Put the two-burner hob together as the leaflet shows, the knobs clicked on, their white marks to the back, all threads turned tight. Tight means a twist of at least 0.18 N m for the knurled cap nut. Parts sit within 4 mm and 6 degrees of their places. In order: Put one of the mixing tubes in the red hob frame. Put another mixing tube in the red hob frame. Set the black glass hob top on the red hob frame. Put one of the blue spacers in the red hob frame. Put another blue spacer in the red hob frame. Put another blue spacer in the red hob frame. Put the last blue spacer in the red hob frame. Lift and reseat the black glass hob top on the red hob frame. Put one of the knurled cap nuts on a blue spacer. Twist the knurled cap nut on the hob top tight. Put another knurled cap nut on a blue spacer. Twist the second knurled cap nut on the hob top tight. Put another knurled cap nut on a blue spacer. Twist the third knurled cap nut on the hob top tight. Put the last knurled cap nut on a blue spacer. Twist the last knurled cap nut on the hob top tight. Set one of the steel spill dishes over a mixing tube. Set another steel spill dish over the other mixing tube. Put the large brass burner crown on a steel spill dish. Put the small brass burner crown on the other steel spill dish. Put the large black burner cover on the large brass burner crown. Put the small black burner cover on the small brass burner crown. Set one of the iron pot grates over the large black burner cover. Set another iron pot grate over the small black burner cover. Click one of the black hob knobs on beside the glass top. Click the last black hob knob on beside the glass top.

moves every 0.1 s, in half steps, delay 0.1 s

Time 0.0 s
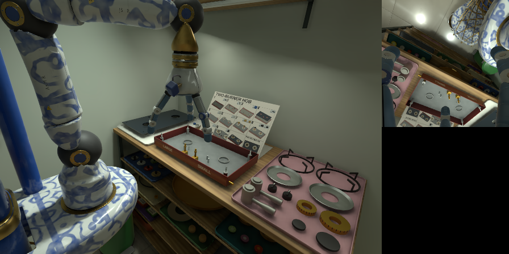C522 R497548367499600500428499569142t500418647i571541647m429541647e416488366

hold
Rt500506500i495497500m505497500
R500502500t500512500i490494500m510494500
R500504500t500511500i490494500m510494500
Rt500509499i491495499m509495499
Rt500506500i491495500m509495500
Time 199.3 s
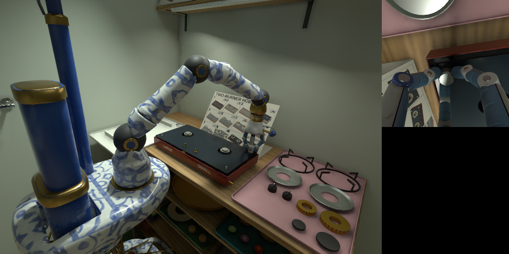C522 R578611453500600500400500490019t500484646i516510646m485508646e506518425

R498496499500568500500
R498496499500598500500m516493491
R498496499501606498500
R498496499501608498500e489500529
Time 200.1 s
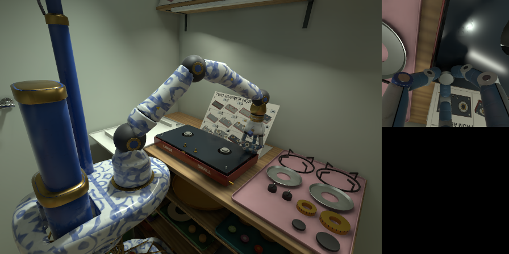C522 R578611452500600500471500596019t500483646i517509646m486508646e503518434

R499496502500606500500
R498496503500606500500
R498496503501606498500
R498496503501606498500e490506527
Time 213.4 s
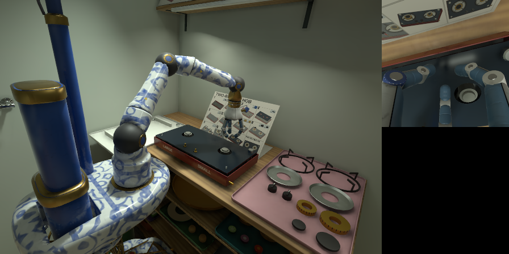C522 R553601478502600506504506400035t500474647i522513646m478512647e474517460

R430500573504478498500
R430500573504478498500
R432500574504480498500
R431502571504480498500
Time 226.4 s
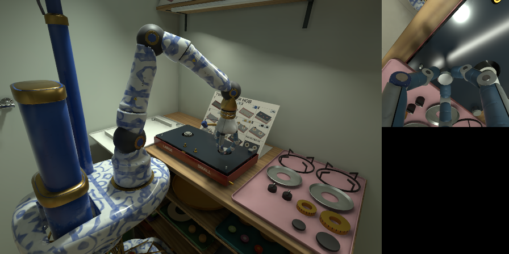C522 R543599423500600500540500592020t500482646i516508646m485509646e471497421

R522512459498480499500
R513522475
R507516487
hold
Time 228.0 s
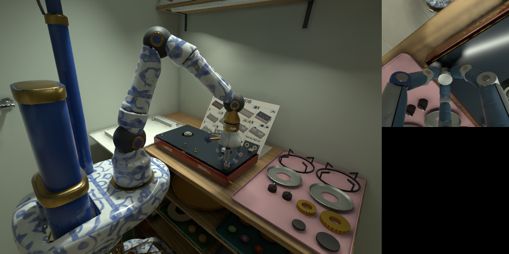C522 R542607416501600500532500595020t500482646i516508646m485508645e474498422

hold
R500500500
R500504500
R500506500
R500506500
R500508500
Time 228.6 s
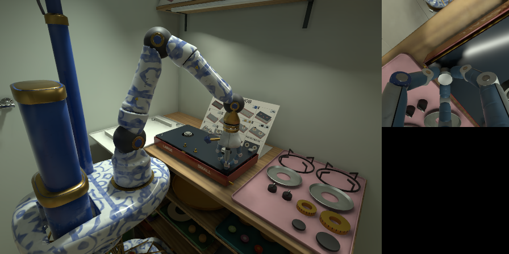C522 R542608416501600500532500595020t500482646i516508646m485508645e475498423

R500508500
R500508500
R500510500501500498500
R500498500500500500500t501511495i488492494m511495495
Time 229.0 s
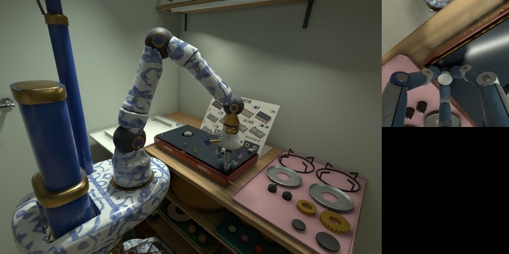C522 R542610416502600500532499595019t500482646i516508646m485508645e475498423

Ri487492494m512495495
R502500501i487491493m512494494
hold
hold
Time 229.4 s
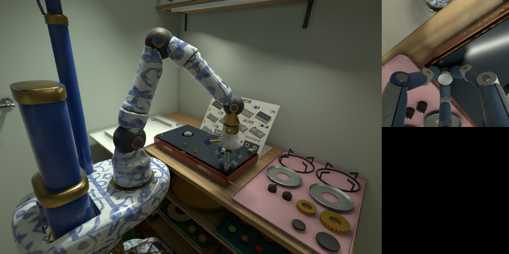C522 R542610416501600500532500595019t500482646i516508646m485508645e475498423

hold
R502500501t501512495i485491492m512494494
R502500501502506501500t501513494i484491491m514493493
R502500501502544501500t501513494m513494493
R502500501502584501500t501513494
R502500501502600501500
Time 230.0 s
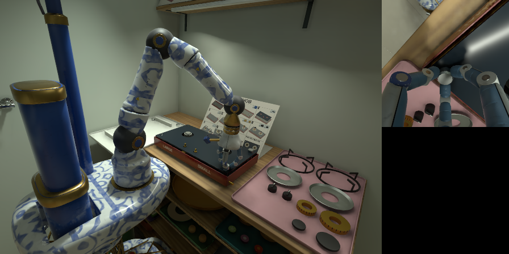C522 R542610416500600500569500573019t500482646i516507646m486508645e476499425

R502500501500604500500e502508531
R500500503500606500500
R500500503501604498500t501512494i484492492m511493494
R500500503501604498500e500514537
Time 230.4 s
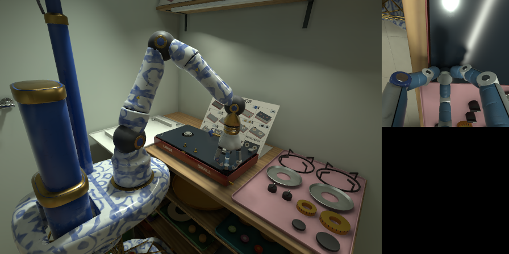C522 R542610416500600500599500511019t500481646i516508646m485508645e476501431

R500500503500604500500
R502500504500604500500
R503500502501604498500t501512494i487491492m514494493
R502500501501604498500e502526548
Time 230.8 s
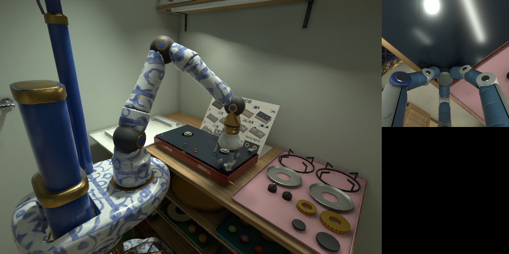C522 R542610416500600500571500429019t500482646i515508646m484507646e476504440

R500500503501604498500
R502500504500606500500
R503500502502606501500
R503500502501604498500
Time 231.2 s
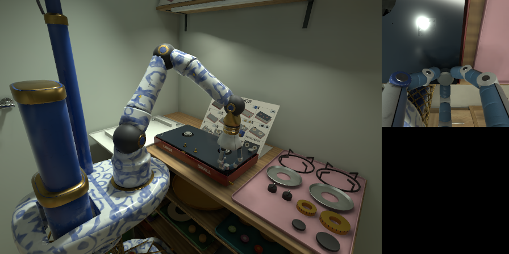C522 R542610416500600500508500400019t500483645i515509646m484508646e477511451

R503498502501604498500e506542549
R503498502500604500500
R503498502500604500500
R502498501501604498500t501510495i485489491
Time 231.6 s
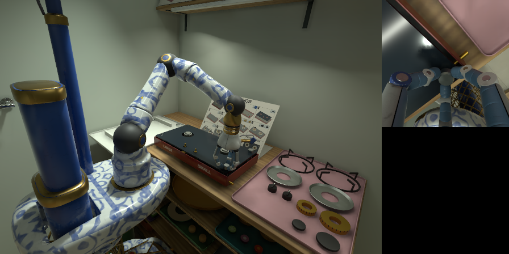C522 R542610416500600500427500432019t500483645i516509646m485509646e479521461

R502498501501598498500t501508497i488492494m510494495
R502498501500560500500t500503499i496497498m503498499
R502498501500520500500t500499500i500501500m499500500
R503498500500504500500i500501500m498500500
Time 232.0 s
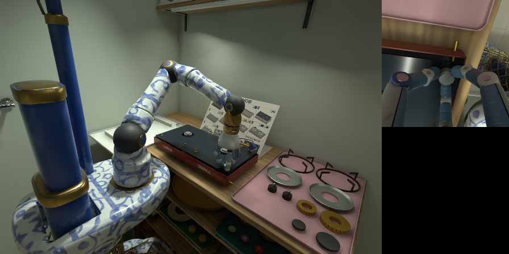C522 R542610416500600500407500462022t500482646i518510647m484511646e480526465

Rt500498500i501501500m498500500
R500500500t500497500m498501500
Rt500496500i503501500m497502500
hold
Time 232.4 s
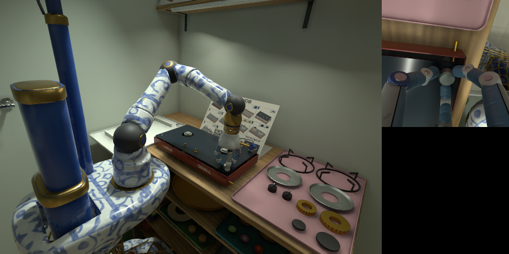C522 R542610416500600500407500463027t500479646i519511647m482511646e480526465

Rm497501500
Rt500498501i502501500
R500500500500492500500t500497501m498500500
R500500500500454500500e497484488
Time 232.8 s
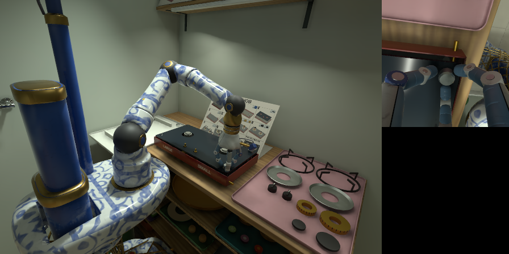C522 R542610416500600500410500456033t500476646i521512647m479512646e480525465

R500500500500412500500
R500500500500394500500
R500500500500392500500e491460461
R500500500500394500500
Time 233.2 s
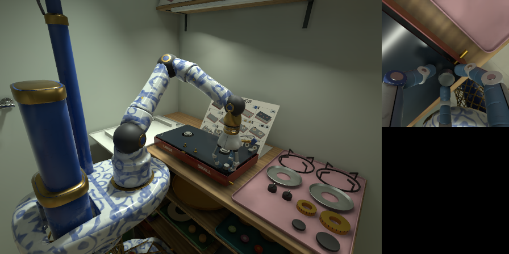C522 R542610417500600500460500409034t500475646i522512647m478512646e478517458

R501500498500392500500
R500498497500392500500
R500498500498394499500e493466455
R500500500498394499500
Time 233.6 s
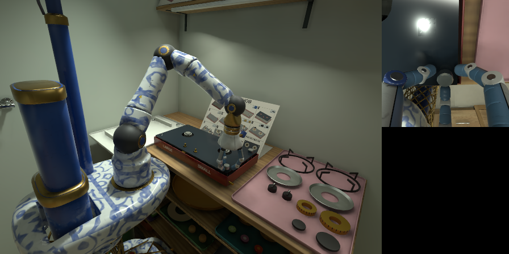C522 R542610416500600500541500409034t500475646i522512647m478512646e477508447

R500500500500392500500
R500498500500392500500e497476453
R500498500500392500500
R500500500500394500500
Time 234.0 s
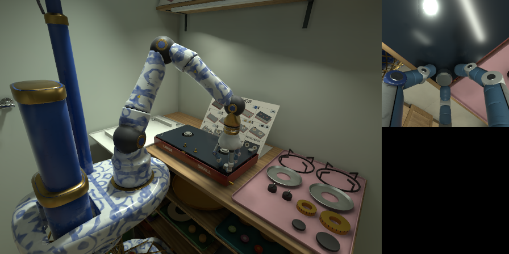C522 R542610417500600500595500469034t500475646i522512647m478512646e476503436

R501500498500394500500
R500500500497392500500
R500498500498392499500e499492474
R500498500500394500500
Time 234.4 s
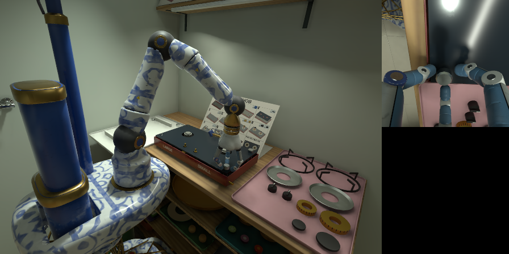C522 R542610416501600500581499558034t500475646i522512647m478512646e476500428

R500500500499392502500
R500500500499392502500
R500500500500392500500
R500498500498394499500
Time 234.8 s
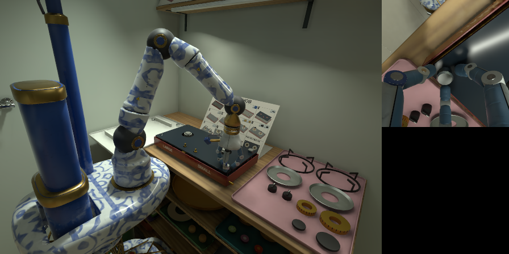C522 R542610416500600500521500598034t500475646i522512647m478512646e477498422

R500498500498392499500
R500500500500392500500
R500500500499392502500
R500500500497392500500
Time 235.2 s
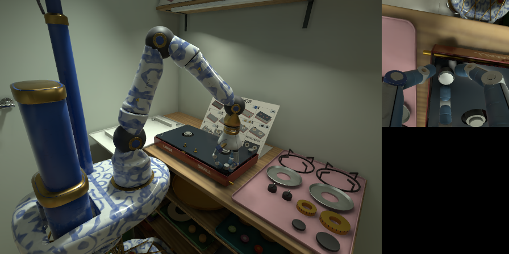C522 R542610416500600500442500581034t500475646i522512647m478512646e477498418

R500500500500398500500t500502500i497499500m502499500
R500498500500424500500t500508500i492496500m507496500
R500498500500450500500t500512500i489494500m510495500
R500500500500460500500t500511500i493496500m510495500
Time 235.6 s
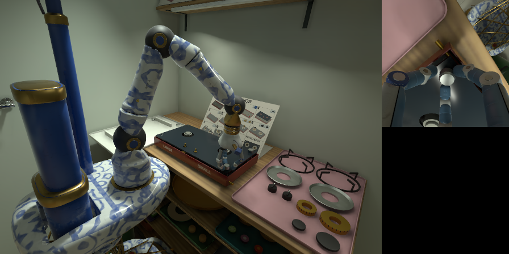C522 R542610416500600500406500534023t500482647i517511648m483510647e477497416

R500500500500464500500t500499499i496497497m501499498
R500502500500464500500t500502496i490493493m507496494e501500486
R501502498500468500500t500507494i486490490m512494491e504500468
R503498500498482499500t500505497i490492494m509497496
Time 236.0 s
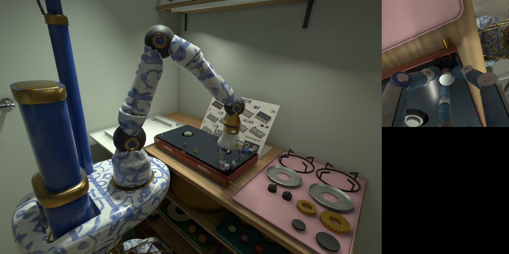C522 R542610416500600500400500507020t500483645i515511646m484507645e477497412

Rt500506497i490491494m511497495
Rt500507497i488490493m513496494
R503498500i487489491m514496493
hold
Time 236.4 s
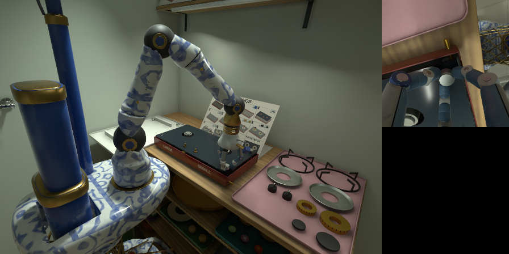C522 R542610416500600500400500504019t500484645i516511646m484508645e477497411

Ri487489492
R503498500501516498500
R503496500501558498500
R503496500501594498500i486490492m512495494
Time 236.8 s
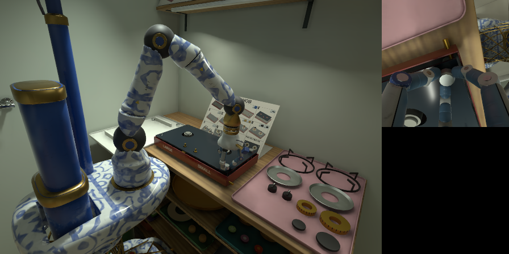C522 R542610417500600500406500533019t500484645i517509646m486509645e477497412

R503498500501606498500t500507496i485491492
R501498498503610500500
R501498498502612501500
R502496501500610500500i484493491m510494494
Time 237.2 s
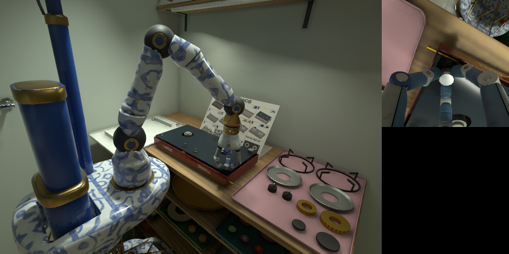C522 R542610416500600500452500588019t500483645i518508646m486509645e477497414

R502496501501608498500
R500498500501608498500
R502496501501608498500
R502496501503608500500i484494492m510495495
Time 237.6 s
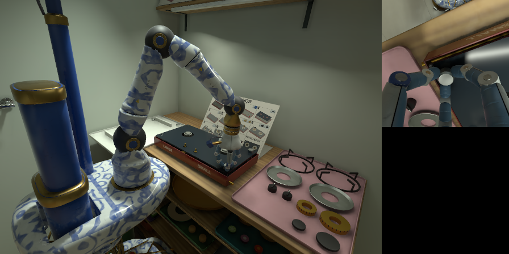C522 R542610416500600500533500594019t500482645i517508646m486507644e477497416

R502496501503608500500
R502496501500608500500
R500496503500608500500
R502496504501608498500
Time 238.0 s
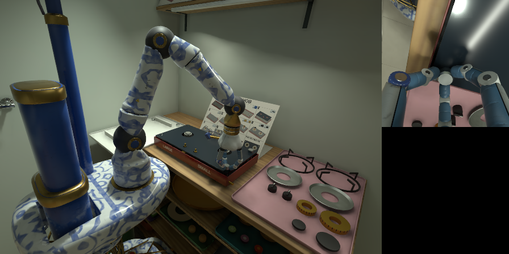C522 R542610416500600500592500539019t500482645i516508645m485507645e477498418

R502496504501608498500t500510496i485495493
R502496504501608498500
R503498502501608498500e498504523
R503498502501608498500i488494494m513497494
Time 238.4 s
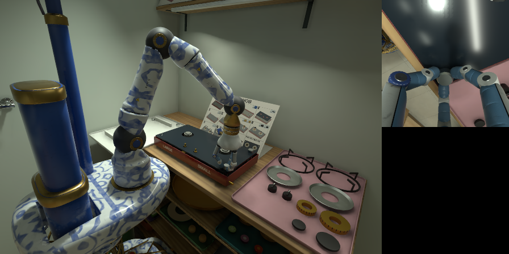C522 R542610416500600500591500458019t500482645i515509645m484506645e476499422

R503496502501608498500
R503496502501608498500
R503498502501608498500
R504498501501608498500
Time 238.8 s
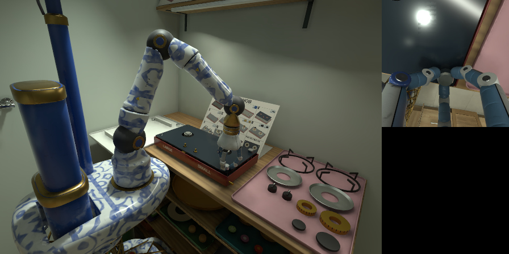C522 R542610416500600500519500402019t500483645i515510646m484507645e476500427

R504496501501608498500i488492493m514496493e500510537
R504498501500608500500
R504498501500608500500
R503496500501608498500
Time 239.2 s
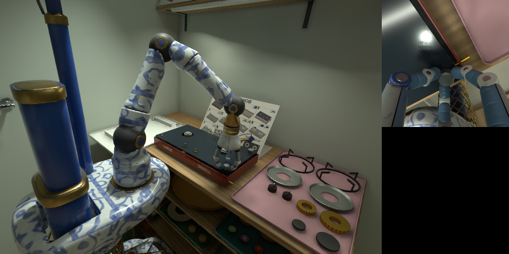C522 R542610417500600500449500414019t500483645i516510646m484508645e476502436

R503496500501608498500
R503498500500594500500t500505498i491494496m509497496
R500496500500554500500t500501499i497499499m502499499
R498496499500502500500t500499500i500501500m499500500
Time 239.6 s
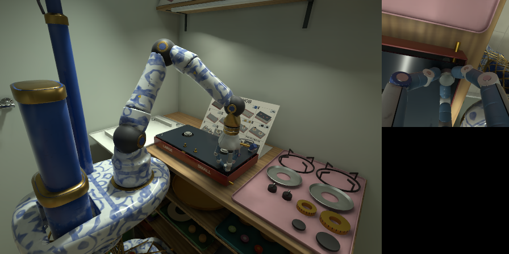C522 R542610417500600500407500462020t500483645i517510647m485509645e476506443

R498498499500446500500t500499500i500501499m498500500
R500498500498408499500t500498500i501501499m498501500
R501498498498394499500t500498500i502500500m498502500
R500500500500390500500t500497500i503501500m497502500
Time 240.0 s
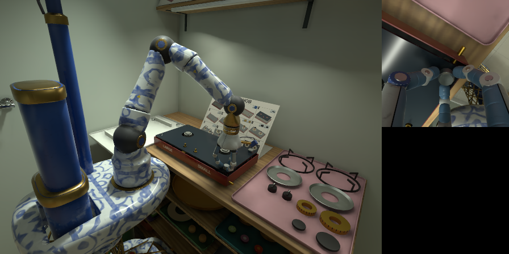C522 R542610416500600500454500411026t500480645i518512646m481510645e476502436

R500500500500392500500
R500498500500394500500t500497500i503501500m498502500
R500498500500392500500t500497501m498502501
R500500500498392499500t500497501
